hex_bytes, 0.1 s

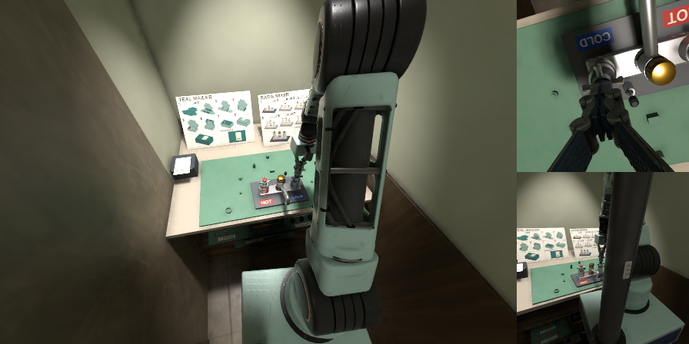R 174 565 499, 0 100 0, -98 0 -19, 0. Base. Camera 713, 0 75 66, 100 0 0

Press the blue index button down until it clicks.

7FF805822800800800FFF800800800
